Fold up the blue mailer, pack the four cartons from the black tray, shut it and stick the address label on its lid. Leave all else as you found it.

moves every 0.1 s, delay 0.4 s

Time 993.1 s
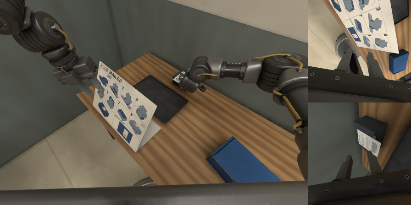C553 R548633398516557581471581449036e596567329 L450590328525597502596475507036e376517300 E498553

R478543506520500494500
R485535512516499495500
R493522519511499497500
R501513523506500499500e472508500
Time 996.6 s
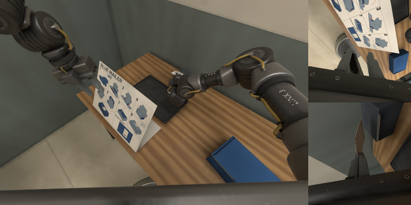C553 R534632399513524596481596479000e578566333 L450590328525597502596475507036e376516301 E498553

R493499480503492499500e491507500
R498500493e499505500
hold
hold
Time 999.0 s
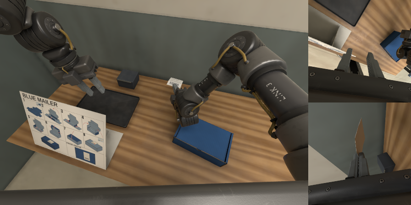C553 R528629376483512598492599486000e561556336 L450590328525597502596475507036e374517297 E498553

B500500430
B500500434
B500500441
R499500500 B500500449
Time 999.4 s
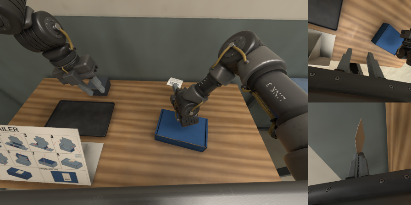C553 R528629376483512598492599486000e561556336 L450590329525597502597475507036e374516297 E498553

L499500499 B500500457
B500500465
R498499499 B500500473
B500500483
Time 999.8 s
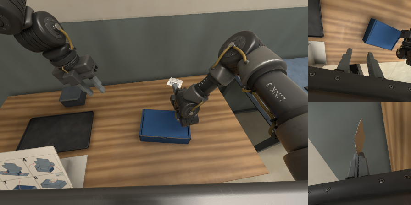C553 R528629376483512598491599486000e562556336 L450590329525597502597475507036e375516298 E498553

R498500500 L499500499
R499500500
hold
hold
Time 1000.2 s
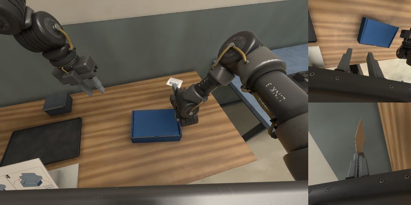C553 R527629376483512598491599486000e563556335 L450590328525597502597475507036e376516300 E498553

hold
hold
R498495491492501498500e522496500
R495489483485501495500e546496498
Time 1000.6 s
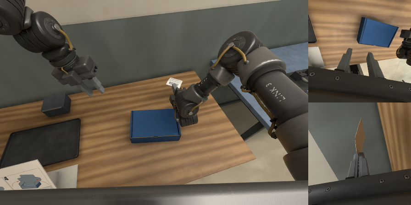C553 R527629376483512598492599486000e564556335 L450590328525597502596475507036e377517301 E498553

R494486478481498494500e554498496
R494490477481495495500e553507492
R493493476481493497500e546507491
R491495476482491498500e536504491
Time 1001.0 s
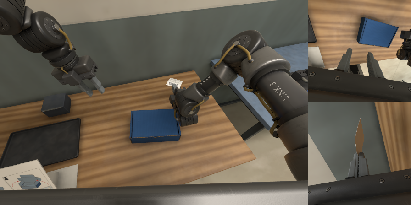C553 R526628374485519597493598480000e567556335 L450590328525597502596475507036e377517300 E498553

R490496475483488499500e525478494
R489498475485486501500e526468493
R489498475487485503500e535480488
R489499474489484505500e544503483
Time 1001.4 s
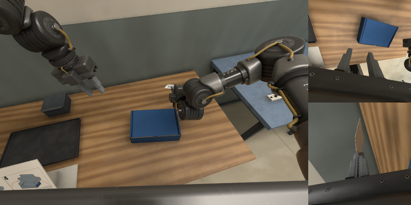C553 R524625366481544588501590456000e588558332 L450590328525597502596475507036e376517301 E498553

R489499475492484508500e549522478
R489501476495484510500e547535473
R489502477499485511500e542543471
R489503477502486512500e537547469
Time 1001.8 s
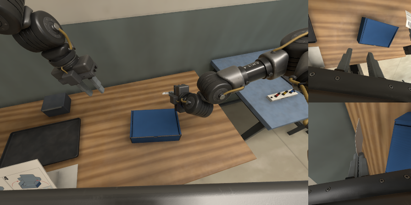C553 R520624356466560573510579440000e599550329 L450590328525597502596474507036e377517301 E498553

R490504478505488512500e531554466
R491505478507490513500e524556465
R492505479510493513500e516559464
R492506480513495512500e508560464
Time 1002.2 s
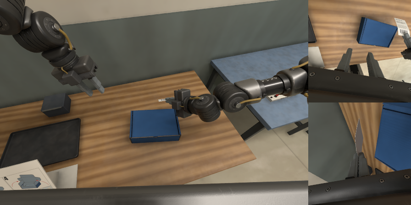C553 R516625346445558560513577438000e615561320 L450590328525597502596475507036e376516300 E498553

R493508480515498510500
R494509481516501509500 L501502500
R494510481518505507500 L512513504500500502500
R495511482519507505500 L525526507500500504500
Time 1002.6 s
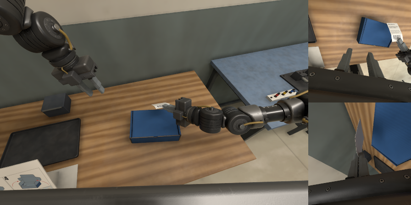C553 R512627338429542557508585447000e625581308 L450590328525597502596475507036e376517301 E498553

R497512482519510502500 L539539512500500506500
R498513482519513499500 L546547515500500507500
R498514481519515496500 L550552515499500507500
R497515482518515494500 L550551514500500507500e568524536
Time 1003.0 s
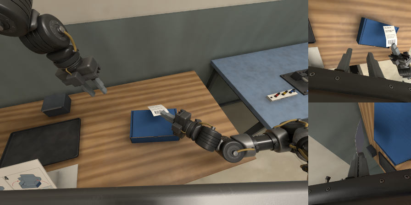C553 R509629330427521565498594467000e624604295 L453593329524597502597476507036e378517303 E498553

R493520488511511495500 L549551514500500507500
R489526496 L550551515501500507500
R488529502 L550552516500500507500
R488528503500500500500 L549550516500500507500
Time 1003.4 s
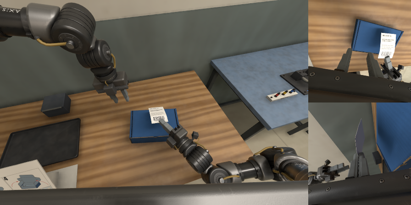C553 R508634323438504579497600493000e612625277 L470611335515599500599485507036e399524319 E498553

R492518501 L542542513501500506500
R496508500 L532532509501500504500
L517518505501500502500
hold
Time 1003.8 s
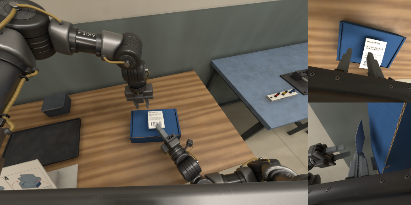C553 R504644322444500583500600500000e603633270 L490632341505600499600495507036e428536329 E498553

L500501502
hold
hold
R501502499500501500500 L501514500
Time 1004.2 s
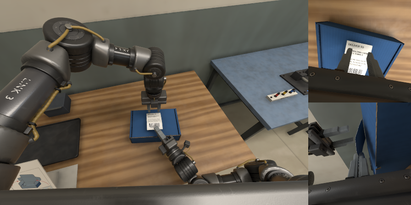C553 R502647322444500583500600500000e600634269 L501643344500600499600500506036e447546330 E498553

R501505499 L502526500501500500500
R500508499 L501529500
R500507500 L500519500
R500505500 L500513500
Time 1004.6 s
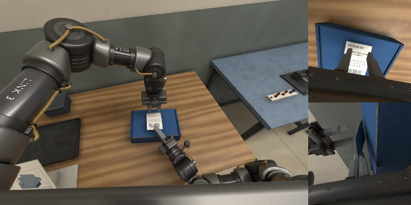C553 R502647322444500583500600500000e600634269 L501643344500600500600500507036e448547330 E498553

L500510500
L500506500
hold
hold
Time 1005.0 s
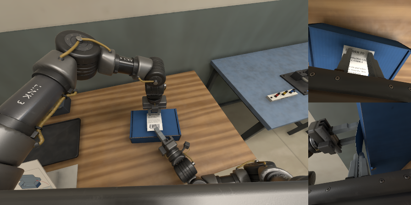C553 R503650322445500583500600500000e600635268 L501653344500600500600500506036e450553329 E498553

R500500499500501500514
hold
hold
hold
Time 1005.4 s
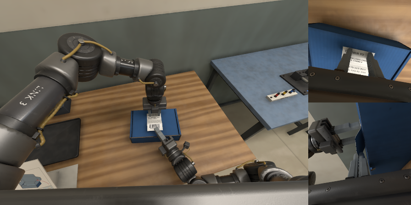C553 R503650322445500583500600500000e599635268 L502654344500600501600500506036e450555329 E498553

R500501501
R500499501
R506497495
R516496484
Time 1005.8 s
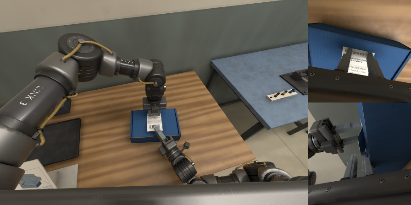C553 R503650322445500584500600500013e599635268 L502654344500600501600500506036e450555330 E498553

R532493480
R547486486e545479492
R558480496e555469498
R562477502e558461499
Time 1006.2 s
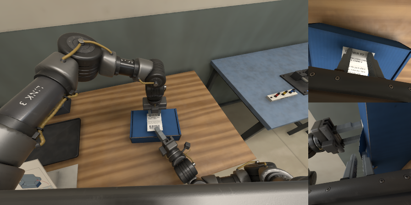C553 R504649321445500584500600500014e600635267 L502654344500600501600500506036e450555329 E498553

R558478503e553460497 L499501500
R549480503501500500500 L499497499
R534487501 L500495494
R516493500 L500496485e499494501
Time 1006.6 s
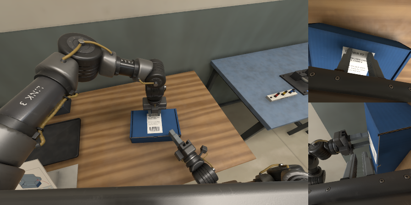C553 R523643316445501584500600499014e616628264 L502654344500600501600500506036e450555330 E498553

L500501482
L500507489
L500505496
L500498498
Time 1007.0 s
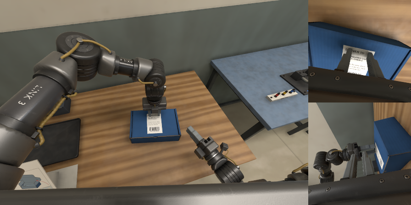C553 R540636316445500584500600500014e633614262 L501653342500600501600500507036e449554329 E498553

L501495493
L501496486
L501501484
L500507489
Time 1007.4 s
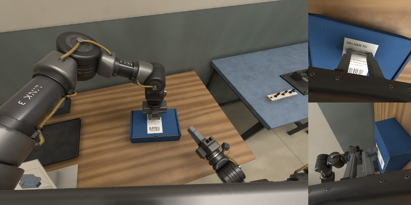C553 R541636316445500584500600500014e634613262 L502654339500600501600500507036e450554329 E498553

L500506495
L500498498
L501494494
L501495485
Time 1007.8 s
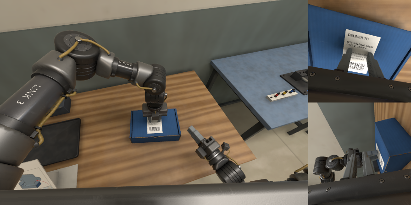C553 R540636317445500584500600500014e634613262 L502653334500600501600500507036e449554330 E498553

L501502483
L500508489
L500506496
L500497498
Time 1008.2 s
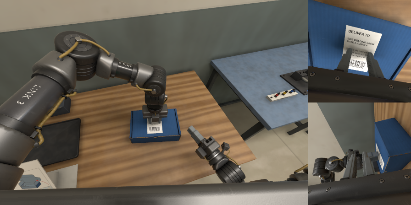C553 R540636316445500584500600500014e634613262 L502653332500600501600500507036e449554329 E498553

L500493493
L501495486
L501502484
L501509489
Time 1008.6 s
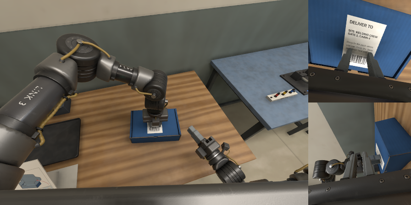C553 R540636316445500584500600500014e634613262 L502655328500600501600500507036e449556329 E498553

L500510496
hold
L499505500
hold
